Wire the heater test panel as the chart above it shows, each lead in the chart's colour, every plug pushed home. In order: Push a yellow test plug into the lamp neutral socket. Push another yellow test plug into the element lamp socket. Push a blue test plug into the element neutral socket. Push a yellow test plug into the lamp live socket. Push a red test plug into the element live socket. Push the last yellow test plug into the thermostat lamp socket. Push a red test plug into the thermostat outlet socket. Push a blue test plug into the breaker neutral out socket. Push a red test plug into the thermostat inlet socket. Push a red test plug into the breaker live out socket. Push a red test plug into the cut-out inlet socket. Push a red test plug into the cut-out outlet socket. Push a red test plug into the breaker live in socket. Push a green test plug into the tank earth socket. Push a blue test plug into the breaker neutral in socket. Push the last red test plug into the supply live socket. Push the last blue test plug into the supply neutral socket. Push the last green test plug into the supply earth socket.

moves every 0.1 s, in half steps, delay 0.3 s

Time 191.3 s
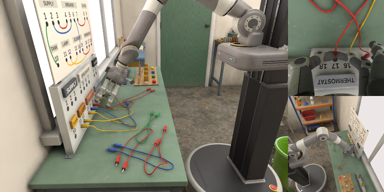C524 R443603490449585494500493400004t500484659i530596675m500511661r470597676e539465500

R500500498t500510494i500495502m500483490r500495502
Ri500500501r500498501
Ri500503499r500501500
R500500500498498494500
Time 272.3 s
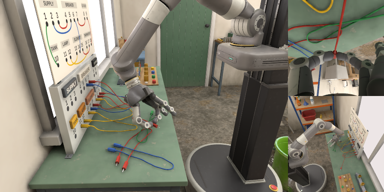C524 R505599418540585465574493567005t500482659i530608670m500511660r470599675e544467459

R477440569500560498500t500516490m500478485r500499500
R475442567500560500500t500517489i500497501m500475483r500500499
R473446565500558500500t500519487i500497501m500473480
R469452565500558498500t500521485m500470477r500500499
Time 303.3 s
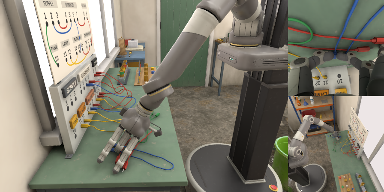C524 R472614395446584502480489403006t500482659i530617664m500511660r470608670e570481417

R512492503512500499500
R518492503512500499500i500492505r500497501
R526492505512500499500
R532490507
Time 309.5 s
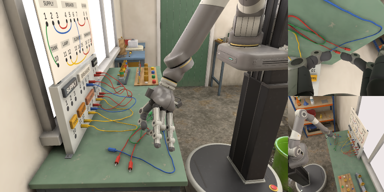C524 R497597393459585466554493416022t500476658i530622659m500522660r470625657e579456427

R473496475498440500500e447528520
R473496475498440498500e451536512
R473496475498442498500
R473496473498442500500
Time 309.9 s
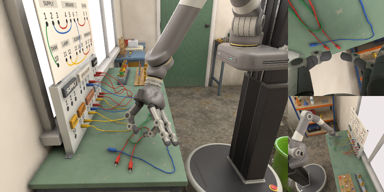C524 R492596387478585452586493449022t500476658i530622659m500522660r470625657e567459435

R477504473500446500500
R481512477500454500500
R487520481498466500500
R491524486498478500500
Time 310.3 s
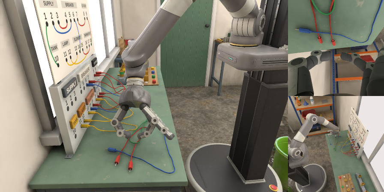C524 R487595381501585447599493491022t500476658i530622659m500522660r470625657e557470436

R494524490
R500520492498498500500
hold
R500502500
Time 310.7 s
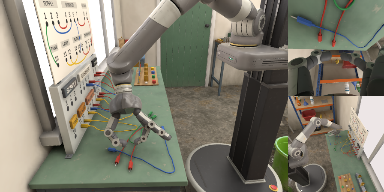C524 R485600378511585448599492510022t500476658i530622659m500522660r470625657e551480436

hold
hold
R500504492500486502500
R499510484500474502500
R497518480500468500500
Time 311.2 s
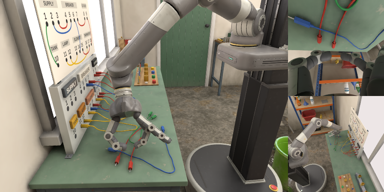C524 R485602377511584447599492510022t500476658i530622659m500522660r470625657e550481436

R499526482500466500500
R501538488500476502500
R502546494
R502538498498498500500
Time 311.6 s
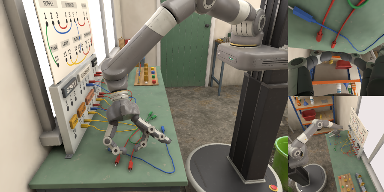C524 R485605374521584451595493529022t500476658i530622659m500522660r470625657e546492436

R498524500t500504500i500502498m500496501
R498512500t500505500
Rm500495500
Rt500504500m500494500
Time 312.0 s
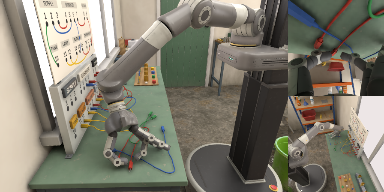C524 R485613373525584452593494537022t500476658i530623659m500522660r470625657e544501436

Rt500503500m500494500
Rt500503500m500495500
Rt500502498m500495497
Ri500499500r500498502
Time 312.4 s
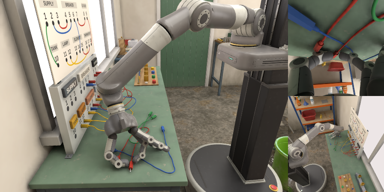C524 R485614372525584453593493537011t500481658i530623658m500516660r470625657e544501436

R500504500500500502500t500503498i500498501m500494497r500497503
Ri500498502
Rt500503499i500498502r500497503
Rt500504498i500498502m500495498
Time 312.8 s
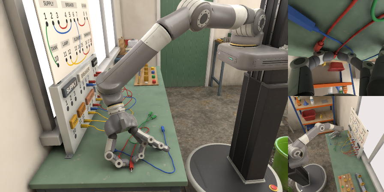C524 R485614373525584453593493537007t500482657i530623659m500512659r470624658e544501436

Rt500505498m500494498r500497502
R502504500i500496503m500493497
R508502500498496502500t500506497m500492496
R514500499498492502500i500496504m500491496r500502498
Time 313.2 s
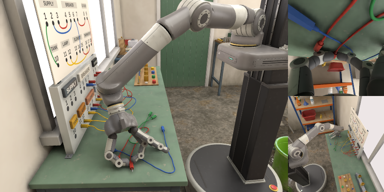C524 R485614373525585453593493537006t500483658i530623659m500512659r470620661e544501436

R516500499498490502500t500507496i500494505m500490495
R516504501498492502500t500505497i500495504m500492496r500504497
R512506501500494502500t500502499i500499501m500497499r500502499
R506506500t500499500i500502499m500501500r500501499
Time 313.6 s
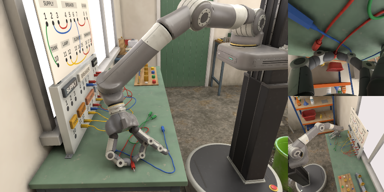C524 R487613372527584454591493540005t500483658i530621661m500512660r470613666e545500435

Rt500497500m500503500
Rt500496500i500502498m500504500
Rt500495500i500500499m500505500
Rt500495500i500503497m500507500r500505496
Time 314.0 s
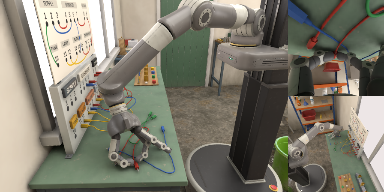C524 R489613372529585455590492543006t500483658i530621660m500512660r470614666e545500435

Rm500506500r500508494
Rr500508493
Rr500506495
Ri500504496r500504497
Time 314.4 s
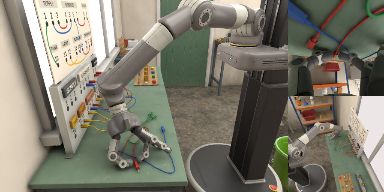C524 R489613373529585455590492543017t500478658i530621660m500518660r470616664e545500435

hold
Ri500505495r500501499
hold
Ri500506494r500502498
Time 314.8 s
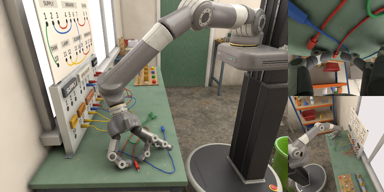C524 R489613372529585455590492543021t500476658i530622660m500521660r470624657e545500435

R500502500498502502500i500506494
R502500502498508502500i500506493
R504500502498514500500i500507492r500503497
R504500500500516500500
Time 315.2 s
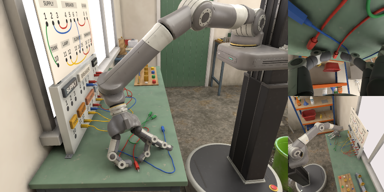C524 R489614372528585455590493543022t500476658i530624658m500521660r470623659e545500435

R504504500500514500500i500506493
R502502500500510500500i500503497
Ri500502498
Ri500501499
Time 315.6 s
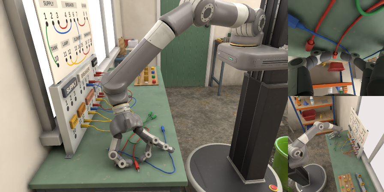C524 R489614373524584452594493533022t500476658i530626656m500521660r470622659e547496434

Rt500504500i500499500m500496500r500502498
Rt500505500m500495500
Rm500495500
R500502500t500504500m500495500r500503497
Rt500503500m500495500
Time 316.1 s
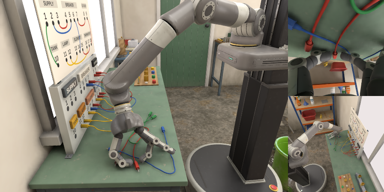C524 R489614373523584451595492531019t500477658i530624658m500520660r470622660e547495434

Rt500503500m500495500
Rt500504500i500502498m500495500
Rt500501500m500495500
Rt500506497i500501500m500489494r500502498
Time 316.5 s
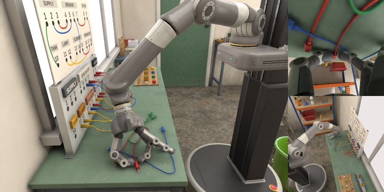C524 R490614373523584452595492531008t500482658i530623659m500514660r470621660e547495434

Rt500514492i500497503m500477485r500499501
Rt500520487i500493506m500469476r500495504
Rr500493505
Rt500520486i500491507r500492506
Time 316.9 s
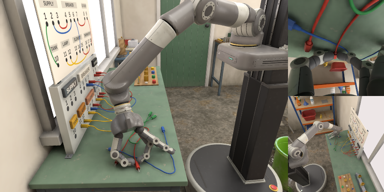C524 R490614373523584452595492531006t500483658i530623658m500512661r470620661e547495434

Rt500521486i500490508m500468476r500492506
Rr500492505
Ri500492506r500495503
R498498498i500490507
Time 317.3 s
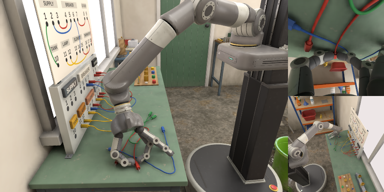C524 R490614373523584452595491531006t500483659i530621660m500512661r470613667e547495434

R498490498r500496502
R498474500498502504500
R496458506498504504500i500492505r500495503
R491442518498514502500t500520486i500492505m500470478r500495503
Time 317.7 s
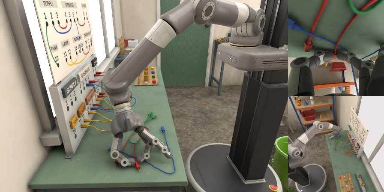C524 R490613373524584452595491531005t500483659i530617664m500512661r470606671e547495434

R485434531500526502500t500517489i500492505m500475483r500494503
R476434547500540502500t500514491i500492505m500480487
R471440559500550502500i500492505m500479486
R467444565502556504500t500516490i500493504m500476484r500498500
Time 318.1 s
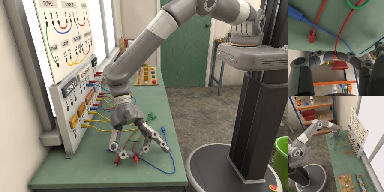C524 R488603375518584449597493523005t500483659i530607670m500511661r470600674e550482436

R463446566502560504500t500518488i500496502m500474481
R465448569502562502500t500520487i500499500m500471479r500498500
R463448570502562502500t500521485m500469476
R463448568504562502500i500499500
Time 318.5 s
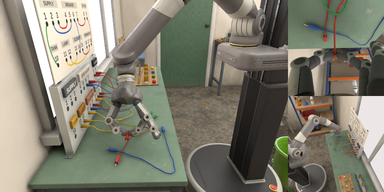C524 R481590388495585447599496484005t500483659i530598675m500511661r470596676e558464440

R463448566504562502500i500498501
R463448564504562502500i500497501
R461448564504560502500
R463450562506558502500
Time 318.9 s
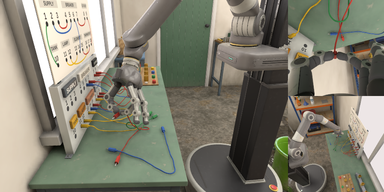C524 R472578404470585457579497439005t500483659i530597676m500512661r470594676e567452442

R463452560506558500500
R461458556506556500500
R458466554506554500500
R456486544504544500500
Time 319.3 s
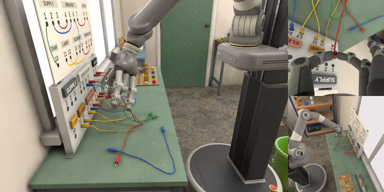C524 R464567420453585477544500410005t500483659i530594676m500512661r470594676e577449436

R457508532504532502500
R457532520504520502500
R458544508502508500500
R462542502
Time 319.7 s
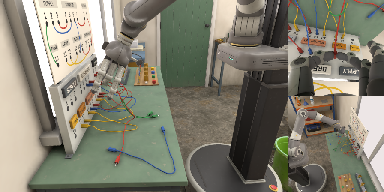C524 R455561431449586497509502400005t500483659i530594676m500512661r470594676e578459426

R470530501
R480516499
R486506499t500521486m500469477
Rt500517488i500497501m500474481r500498501
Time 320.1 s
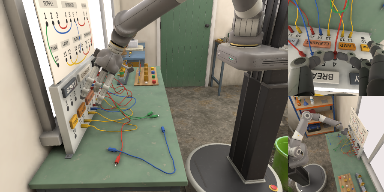C524 R446570434449586501502503400005t500483659i530594676m500512661r470594676e570469424

Rt500514491i500494502m500479486r500494503
Rt500511493i500496502m500483490r500495502
Ri500499500r500499501
Ri500503499r500503499
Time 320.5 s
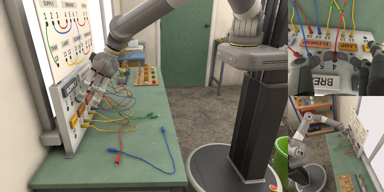C524 R443572434449586501502503400005t500483659i530593677m500512661r470593676e568470425

R498500500
R494498502502496502500
R490498502502494502500
R490498502500496500500i500502499r500502499
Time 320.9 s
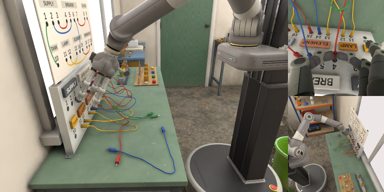C524 R443571433448586501503503400005t500483659i530591677m500512661r470592678e568470425

R490500502500498500500
R490502500
R492500500
R492500502
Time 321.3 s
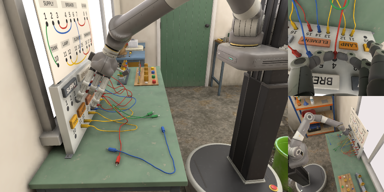C524 R441571434448585500505504400005t500483659i530593677m500512661r470593677e566470426

R490498500
R490498500
R490498500t500512493m500481488
R488498499t500514491m500478485
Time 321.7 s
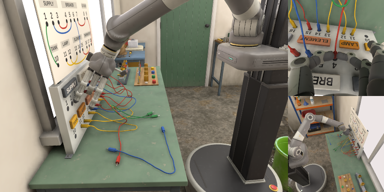C524 R440571434448585500506504400005t500483659i530594676m500512661r470594677e565472426

R486498497t500516490m500475483
R484498497t500518488m500472480
R482498497t500520487m500470477
R482496495t500521485m500468475
